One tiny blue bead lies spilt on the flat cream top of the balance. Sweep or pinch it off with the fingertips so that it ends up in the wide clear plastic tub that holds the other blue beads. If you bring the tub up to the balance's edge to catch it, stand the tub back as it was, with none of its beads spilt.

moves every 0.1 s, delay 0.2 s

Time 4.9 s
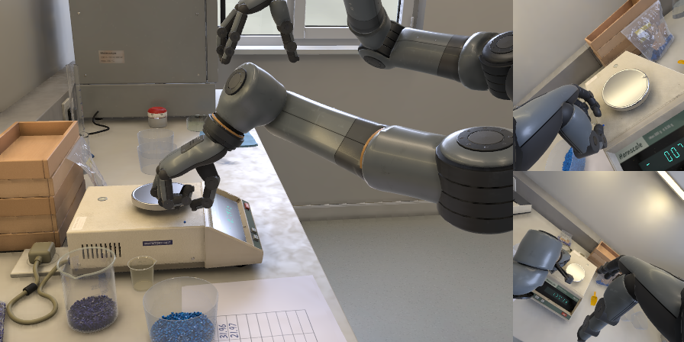C520 R501531471501600501401501486096t517487622i529606624m506607625r482607621e570531536 L472587434500600500599500514005t517469608i525439608m506456575r487460567e558546369

L500508498
L500508499
L500506500
L500504500
L500503500
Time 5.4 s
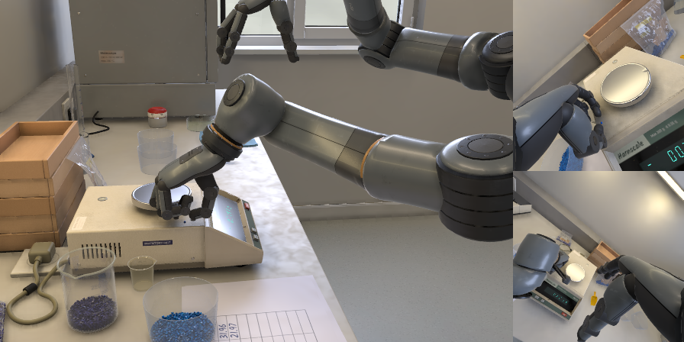C520 R501531471501600501401501486096t517487622i529606624m506607625r482607621e570531536 L471590432500600500599500514005t517469608i525439608m506456575r487460567e559548369

L500503500
hold
L501502500
hold
L500502500
hold
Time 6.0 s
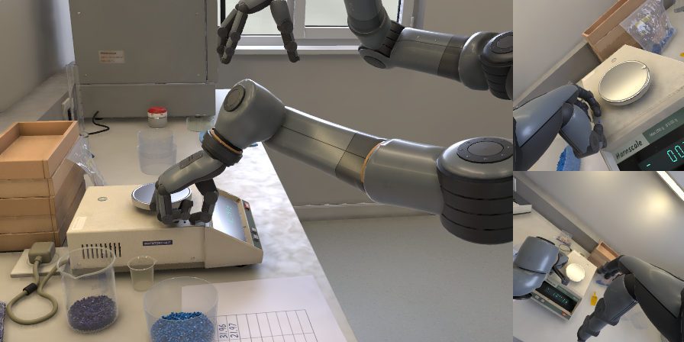C520 R501531471501600501401501486096t517487622i529606624m506607625r482607621e570531536 L471592432500600500599500514004t517468607i525439608m506456575r487460567e559549369

Li500500501
Lt500499501
Lt500495501i500504501
Li500505500
Li500505500
Lt500497500i500505500
Li500505500
Lt500497500i500505500
Lt500497500
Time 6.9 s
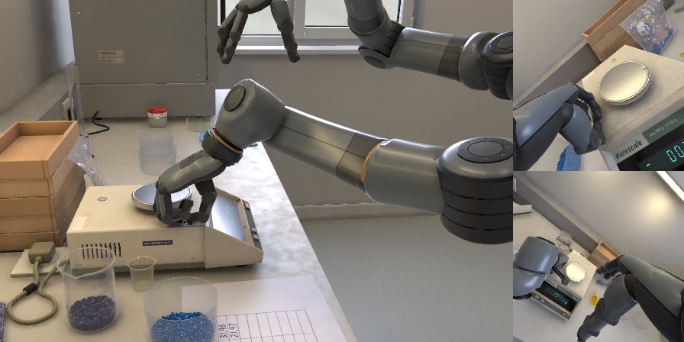C520 R501531471501600501401501486096t517487622i529606624m506607625r482607621e570531536 L471592433500600500599500514000t517463607i525445609m506456575r487460567e559549369

Lt500501500i500501500
Lt500500499i500502498m500500498r500500498
L500502500m500500497r500500497
Lt500498500i500502499m500500497r500500497
Lm500500497r500500497
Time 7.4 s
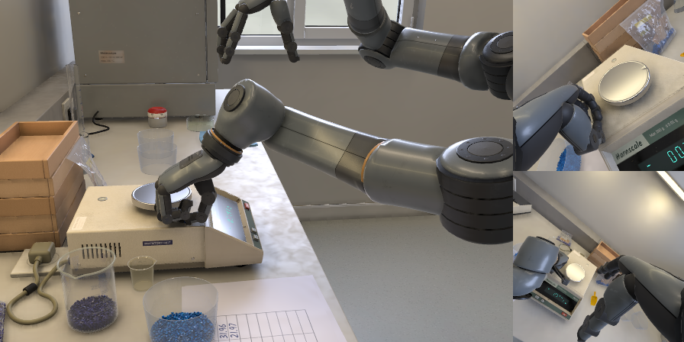C520 R501531471501600501401501486096t517487622i529606624m506607625r482607621e570531536 L471592433500600500599500514000t517462607i524448608m506456574r487460566e559549369

hold
hold
L500497499
L500493497
L501488493
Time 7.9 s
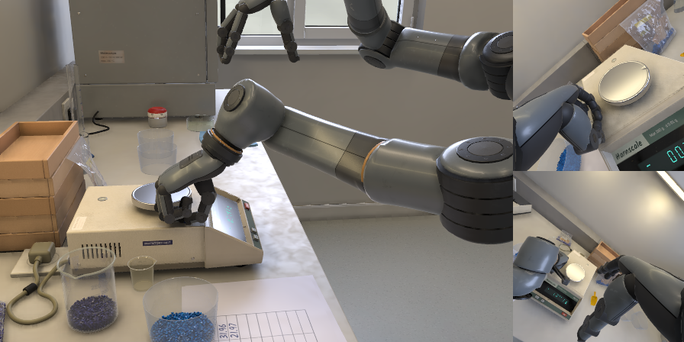C520 R501531471501600501401501486096t517487622i529606624m506607625r482607621e570531536 L471592433500600500599500514000t517462607i524448609m506456570r487460563e559549369

L502485487
L502484477
L503486469
L504490460
L504495453e509500460
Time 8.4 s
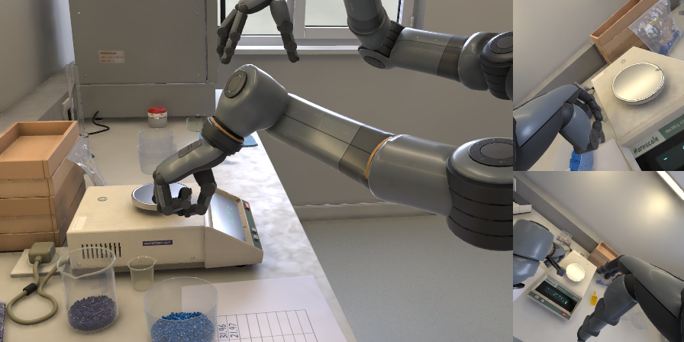C520 R501531471501600501401501486096t517487622i529606624m506607625r482607621e570531536 L472586427500600500599500514000t517462607i524448609m506456570r487460563e559548363

L505502451
L505508452
L504516458
L503521468
L502523479
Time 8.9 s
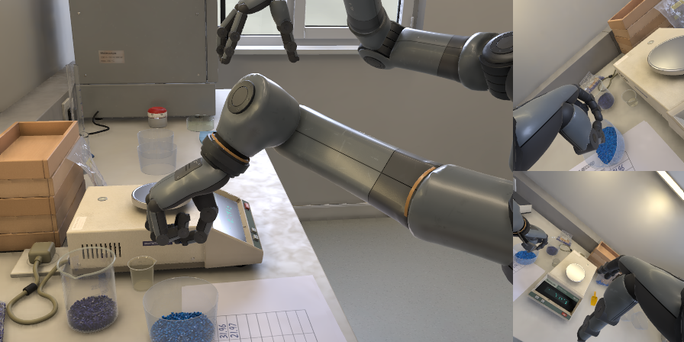C520 R501531471501600501401501486096t517487622i529606624m506607625r482607621e570532536 L474586400500600500599500514000t517462607i524448609m506456570r487460563e565550343

L502522488
L501518494
L500512498
L500507499
hold
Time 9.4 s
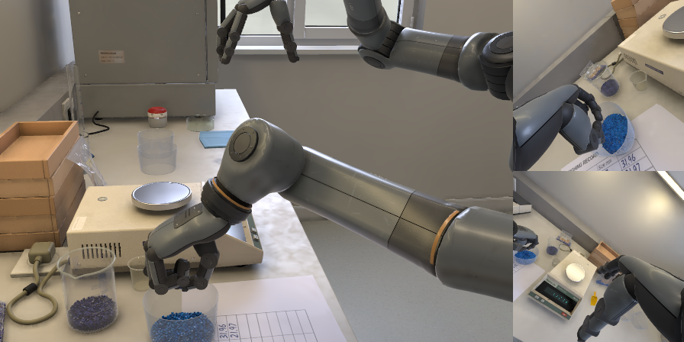C520 R501531471501600501401501486096t517487622i529606624m506607625r482607621e570532536 L475596392500600500599500514000t517462607i524448609m506456570r487460563e570555336

L500500500
hold
Lt501499500m500500499
Lt501500500i500501500m500500499
L501498500t500501500i500499500m500500501
L501495500i500498500m500500501
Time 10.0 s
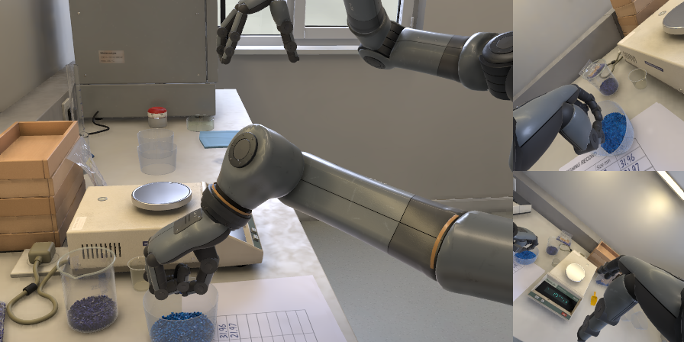C520 R501531471501600501401501486096t517487622i529606624m506607625r482607621e570532536 L475598391500600500599500514000t517462607i524448609m506456570r487460563e570556336

L501491500t499502500i500497500e499493498
L502484500t500507500i501492500m500500502r500500502
L503477500t500512500i501487500m500500503r500500503
L506469501t500515501i501484500m500500503r500500503
L510462502t500513501i501486500m500500502r500500502
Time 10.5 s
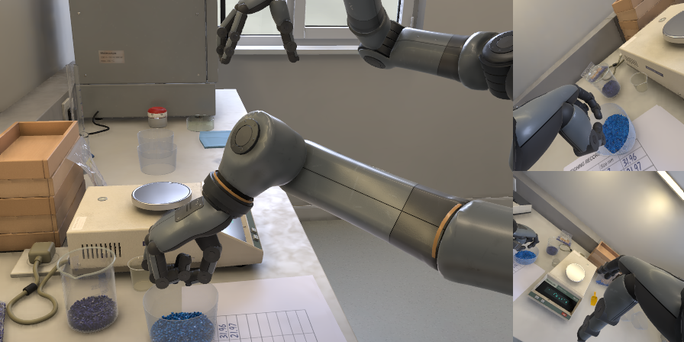C520 R501531471501600501401501486096t517487622i529606624m506607625r482607621e570531536 L476593391500600500599500514001t517466607i525442609m506456572r487460564e570553335

L516460502t500509501
L520460503t500504500m500500501r500500501e501482491
L521468502t500502499e502487492
L521476502e503492493
L517485502e503495494
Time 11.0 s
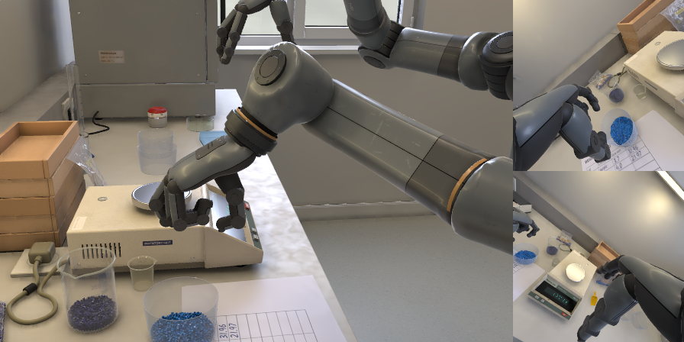C520 R501531471501600501401501486096t517487622i529606624m506607625r482607621e570531536 L483573393500600500599500514024t517482608i526425609m506456574r487460566e570546332

L512491502
L506496501
hold
L500500500
hold
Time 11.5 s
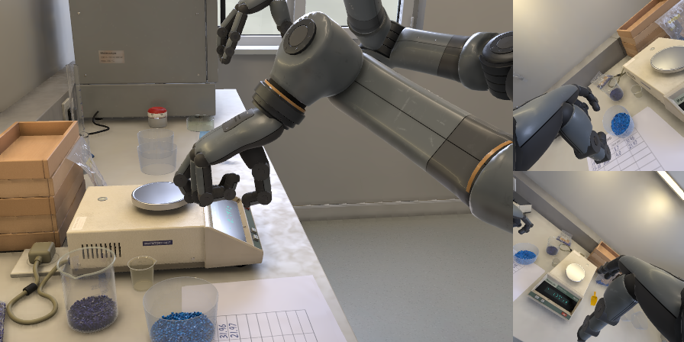C520 R501531471501600501401501486096t517487622i529606624m506607625r482607621e570532536 L490567393500600500599500514025t517482607i527425609m506456575r487460567e571544329

hold
hold
hold
hold
hold
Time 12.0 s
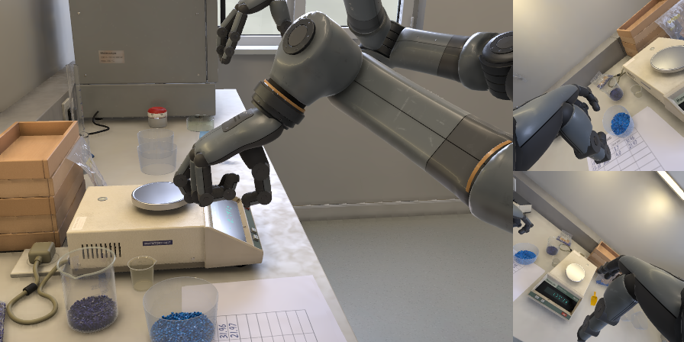C520 R501531471501600501401501486096t517487622i529606624m506607625r482607621e570532536 L490567393500600500599500514025t517482607i527425609m506456575r487460567e571544329

hold
hold
hold
hold
hold
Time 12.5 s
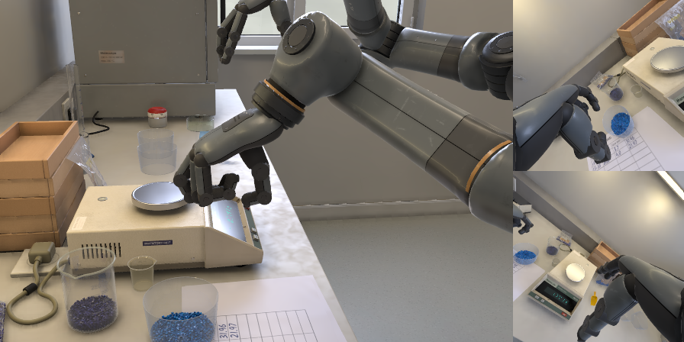C520 R501531471501600501401501486096t517487622i529606624m506607625r482607621e570532536 L490567394500600500599500514025t517482607i527425609m506456575r487460567e571544329

hold
hold
hold
hold
hold
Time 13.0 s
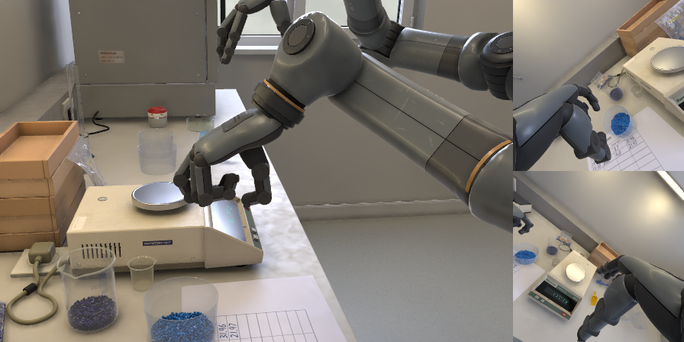C520 R501531471501600501401501486096t517487622i529606624m506607625r482607621e570532536 L490567394500600500599500514025t517482607i527425609m506456575r487460567e571544329

hold
hold
hold
hold
hold
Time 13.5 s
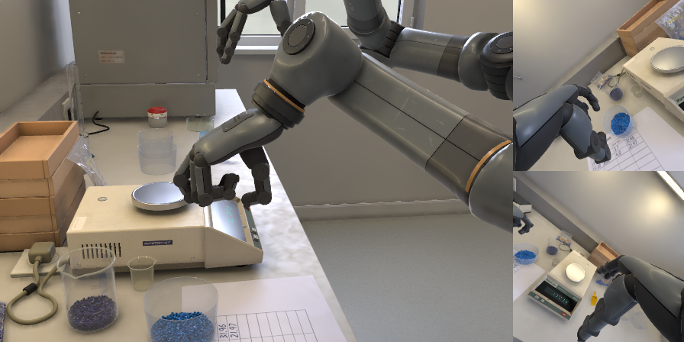C520 R501531471501600501401501486096t517487622i529606624m506607625r482607621e570532536 L490567394500600500599500514025t517482607i527425609m506456575r487460567e571544329

hold
hold
hold
hold
hold
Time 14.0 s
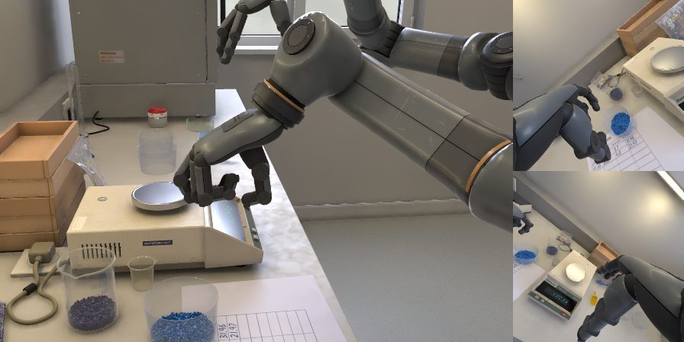C520 R501531471501600501401501486096t517487622i529606624m506607625r482607621e570532536 L490567394500600500599500514025t517482607i527425609m506456575r487460567e571544329

hold
hold
hold
hold
hold
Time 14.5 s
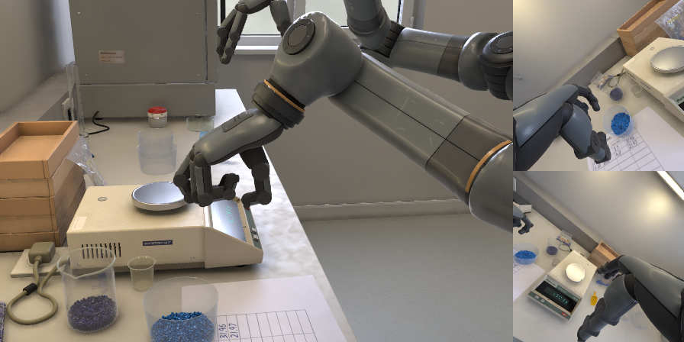C520 R501531471501600501401501486096t517487622i529606624m506607625r482607621e570532536 L490567394500600500599500514025t517482607i527425609m506456575r487460567e571544329

hold
hold
hold
hold
hold
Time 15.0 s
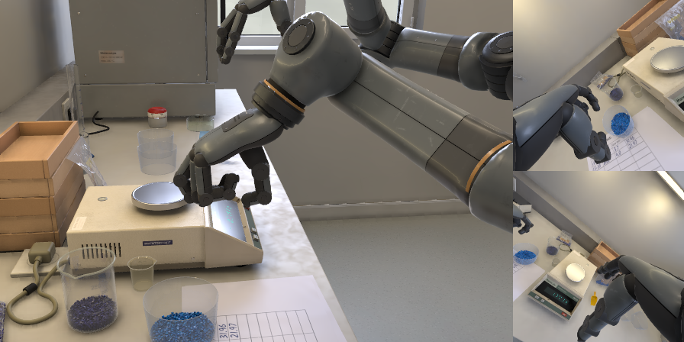C520 R501531471501600501401501486096t517487622i529606624m506607625r482607621e570532536 L490567394500600500599500514025t517482607i527425609m506456575r487460567e571544329

hold
hold
hold
hold
hold
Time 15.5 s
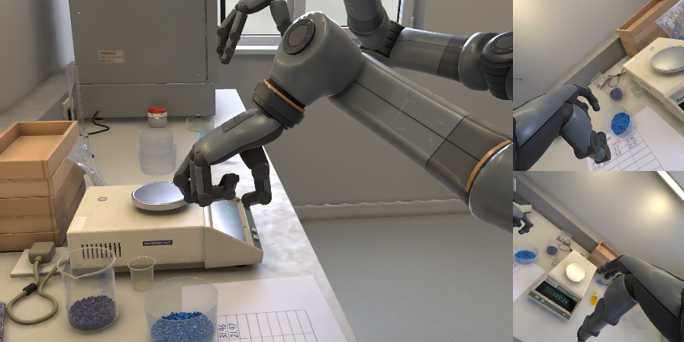C520 R501531471501600501401501486096t517487622i529606624m506607625r482607621e570532536 L490567394500600500599500514025t517482607i527425609m506456575r487460567e571544329

done
